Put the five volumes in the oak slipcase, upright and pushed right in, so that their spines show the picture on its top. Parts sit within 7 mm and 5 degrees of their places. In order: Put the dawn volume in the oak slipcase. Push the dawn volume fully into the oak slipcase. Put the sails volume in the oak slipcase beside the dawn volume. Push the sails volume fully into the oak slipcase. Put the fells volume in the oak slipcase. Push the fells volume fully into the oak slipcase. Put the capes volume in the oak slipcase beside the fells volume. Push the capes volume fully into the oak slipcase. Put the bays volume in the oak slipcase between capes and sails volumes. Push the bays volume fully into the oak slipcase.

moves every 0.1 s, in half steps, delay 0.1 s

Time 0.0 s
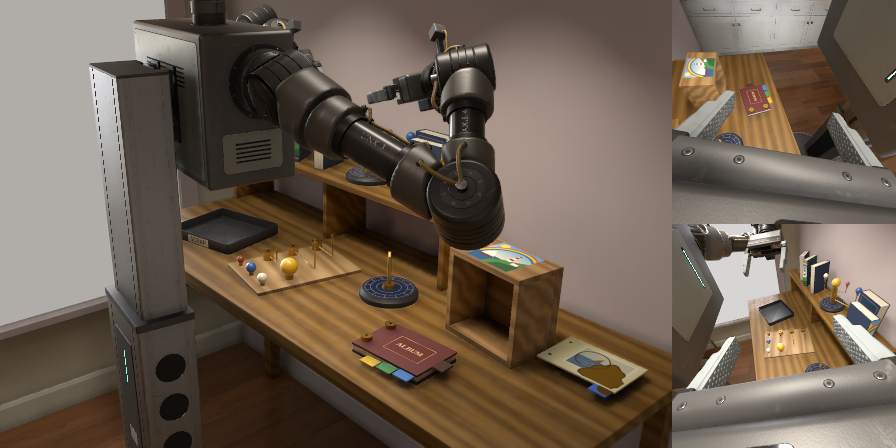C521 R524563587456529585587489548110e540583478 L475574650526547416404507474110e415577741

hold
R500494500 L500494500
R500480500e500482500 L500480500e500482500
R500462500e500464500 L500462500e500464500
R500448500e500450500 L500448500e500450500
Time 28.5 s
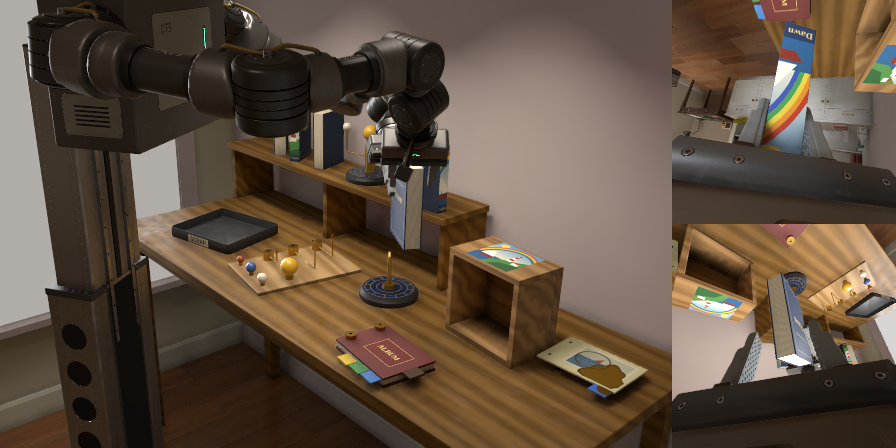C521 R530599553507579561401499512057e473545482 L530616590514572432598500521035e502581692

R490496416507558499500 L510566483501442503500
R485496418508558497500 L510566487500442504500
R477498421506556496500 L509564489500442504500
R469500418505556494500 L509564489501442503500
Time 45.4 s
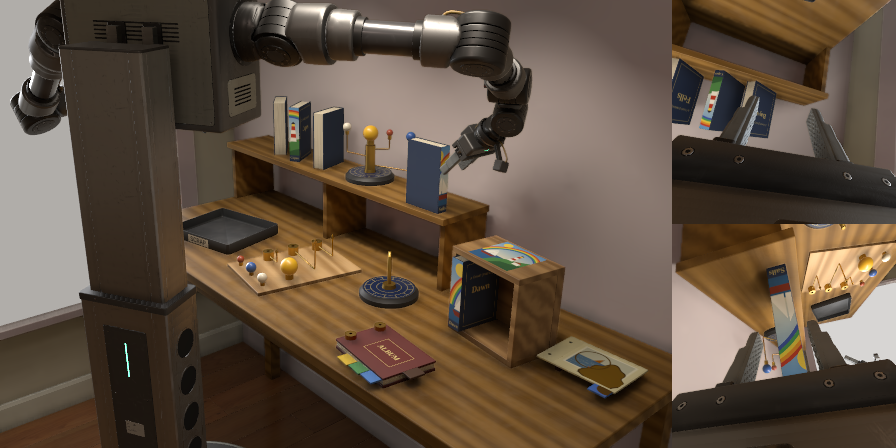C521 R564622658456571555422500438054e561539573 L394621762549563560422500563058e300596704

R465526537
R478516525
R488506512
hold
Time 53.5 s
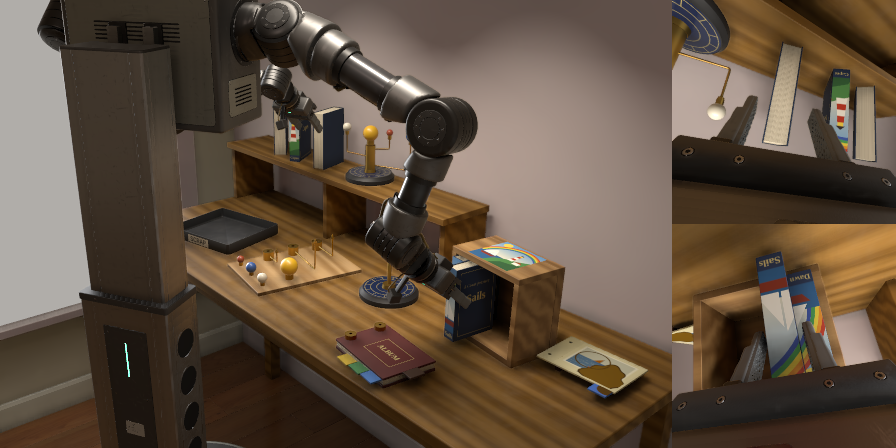C521 R561675588562569536450500586043e540571548 L477618749539571559416500555061e384598711

R463542479
R484560491
R498550499
hold
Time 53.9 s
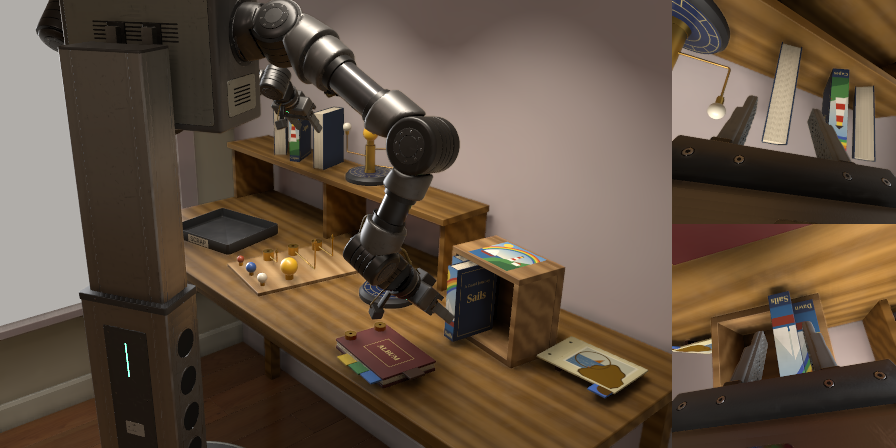C521 R553682583563569537450500586043e532579544 L477617749539570559416500555061e384598711

hold
R499498502497500501470
hold
R500498500500500500500
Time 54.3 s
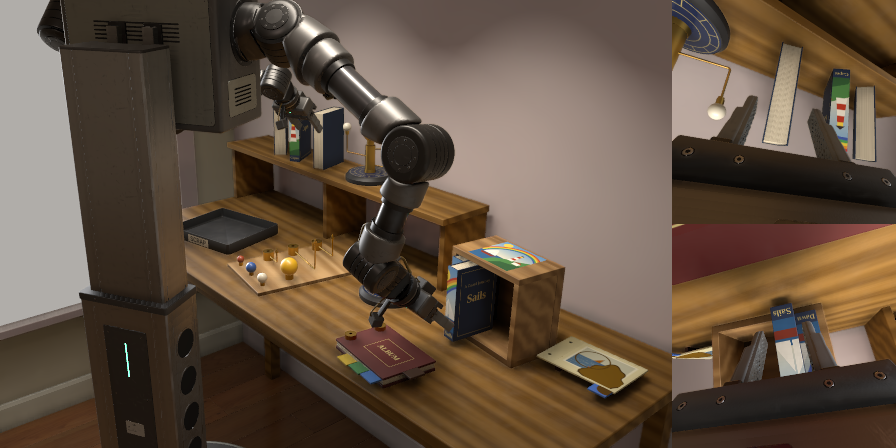C521 R553685583563569536450500586043e531581544 L477617749539571559416500555061e384598711

R500500500
hold
hold
R502498501
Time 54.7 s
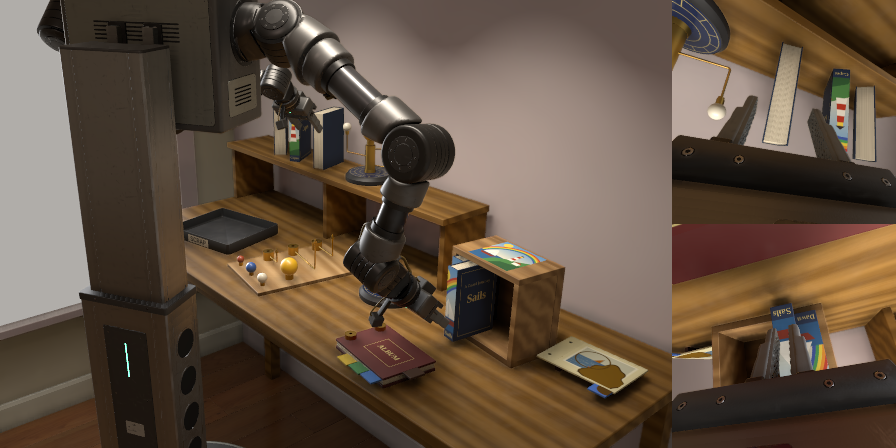C521 R553685584562569536450500586013e531581544 L477617749539571559416500555061e384598711

R509498504
R521500512
R537502521
R547502528
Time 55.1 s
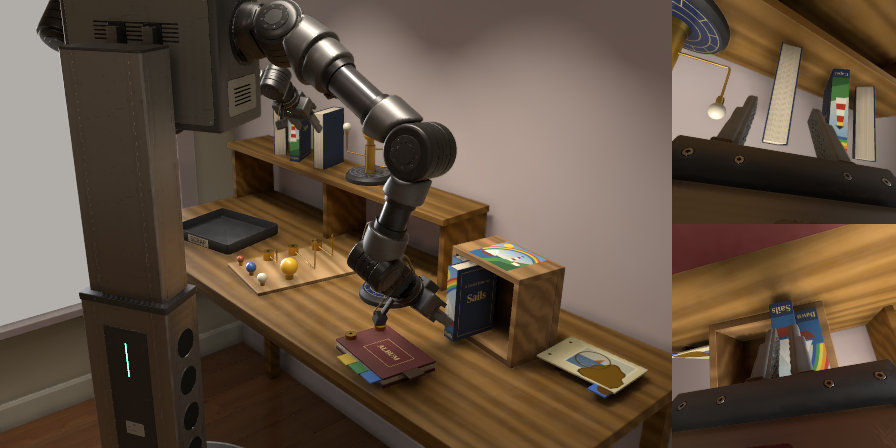C521 R556685585563569536450500586013e532581544 L477617749539570559416500555061e384598711

R550498530
R541500525
R531500519
R519500511
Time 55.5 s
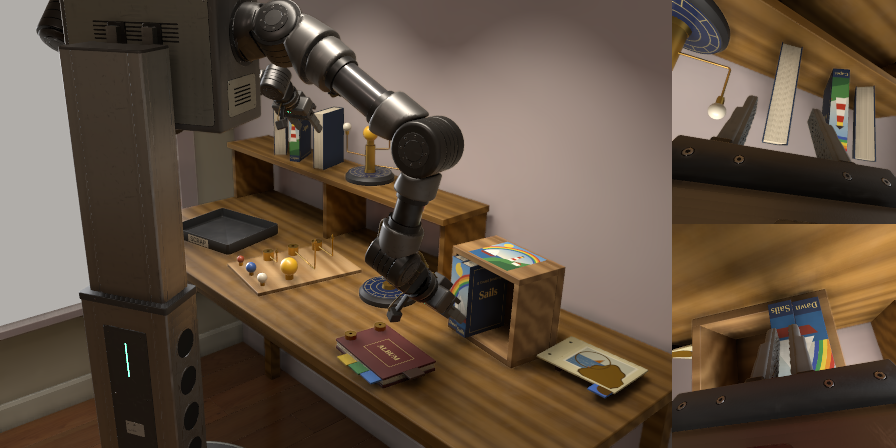C521 R563686589562569536450500586013e536579548 L477617749539571559416500555061e384598711

R502498501
R486498496
R473500512
R464500530
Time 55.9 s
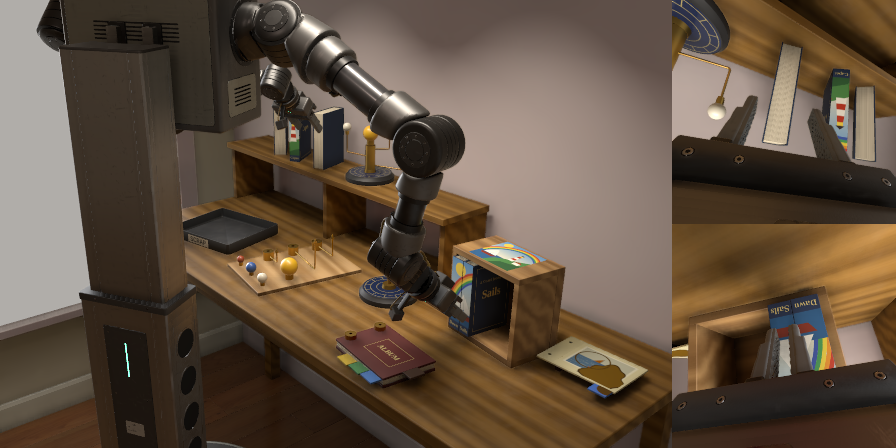C521 R563685590563569536450500586013e536579548 L477617749539571559416500555061e384598711

R474498537
R488500527
R502500519e508502512
R512500512
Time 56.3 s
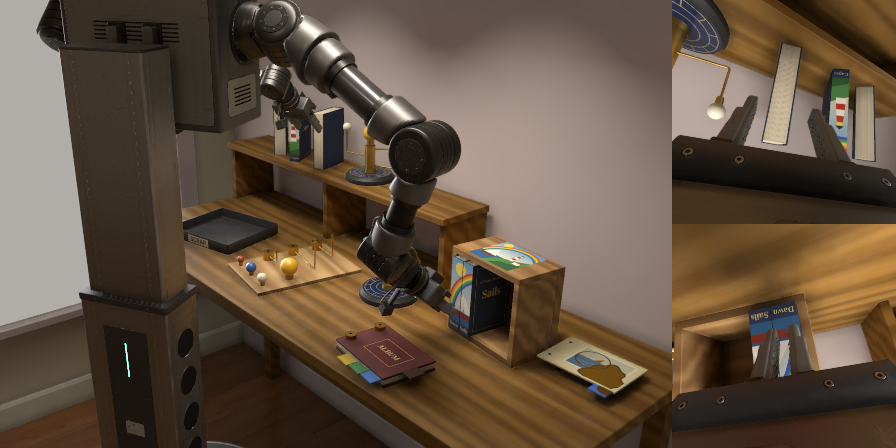C521 R559685596563569536450500587013e535582548 L477617749539571559416500555061e384598711

R516500509
R509500504
hold
R504500502
